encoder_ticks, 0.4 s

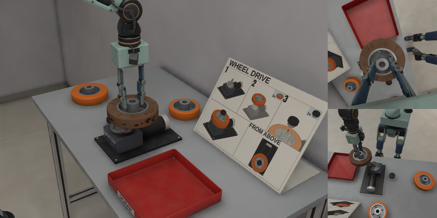R joints 23 34 15 86 -10 61 -98, 568 -113 229, 0 0 -100, -100 -6 0, 41. Torso joints 416. Base. Camera 237 -1091 779, 36 79 -49, 91 -41 0
2305,2437,2222,3030,1940,2738,930,41,416,0,0,2048

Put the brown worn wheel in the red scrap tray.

2390,2505,2208,2924,1935,2771,820,30,416,0,0,2048
